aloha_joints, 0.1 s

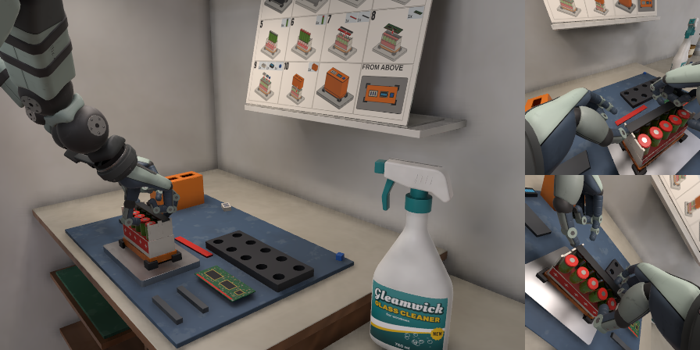R joints 142 -5 54 117 49 3 24, 446 20 90, 0 0 -100, 100 5 0, 27, tips 13 12 91, 13 67 92, 5 37 62, -8 34 55. L joints 147 27 0 127 -26 9 -6, 476 118 102, -3 -68 -73, -100 4 0, 17, tips 12 -18 104, 13 -60 106, 5 -37 62, -8 -34 55. Torso joints 710. Base. Camera 192 -672 378, 55 79 -28, 81 -58 -2
[2.562, 0.466, 0.005, 2.208, -0.448, 0.153, -0.106, 0.22, 0.012, -0.018, 0.104, 0.013, -0.060, 0.106, 0.005, -0.037, 0.062, -0.008, -0.034, 0.055, 2.481, -0.091, 0.945, 2.037, 0.850, 0.046, 0.420, 0.34, 0.013, 0.012, 0.091, 0.013, 0.067, 0.092, 0.005, 0.037, 0.062, -0.008, 0.034, 0.055, 0.710, 0.000, 0.000, 0.000]

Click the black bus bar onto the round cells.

[2.563, 0.468, 0.002, 2.209, -0.449, 0.151, -0.109, 0.20, 0.013, -0.019, 0.105, 0.013, -0.060, 0.106, 0.005, -0.037, 0.062, -0.008, -0.034, 0.055, 2.481, -0.090, 0.943, 2.036, 0.849, 0.046, 0.418, 0.33, 0.013, 0.013, 0.091, 0.013, 0.067, 0.092, 0.005, 0.037, 0.062, -0.008, 0.034, 0.055, 0.710, 0.000, 0.000, 0.000]
